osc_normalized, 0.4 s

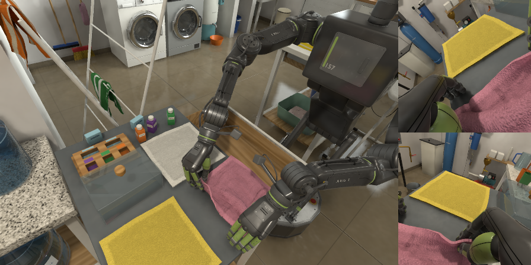R 710 -40 894, 4 37 -93, 100 1 5, 0, tips 14 42 124, 22 52 126, 3 50 125, -12 47 122, -27 49 109. L 690 129 866, 2 -9 -100, -100 -1 -1, 85, tips 15 4 124, 21 -96 125, 4 -97 125, -12 -97 122, -27 -97 106. Base. Camera 982 231 1495, -48 -53 -70, -78 62 6

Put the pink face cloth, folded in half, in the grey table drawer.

[0.032, -0.009, -0.037, -0.004, 0.008, 0.001, 1.00, 0.000, 0.000, 0.000, 0.000, 0.000, 0.000, 0.000, 0.000, 0.000, 0.000, 0.000, 0.000, 0.000, 0.000, 0.000, 0.000, 0.000, 0.000, 0.000, 0.000, 0.000, -0.45, 0.000, 0.000, 0.000, 0.000, 0.000, 0.000, 0.000, 0.007, 0.007, 0.000, 0.000, 0.000, 0.000, 0.000, 0.000, 0.000, 0.000, 0.000]
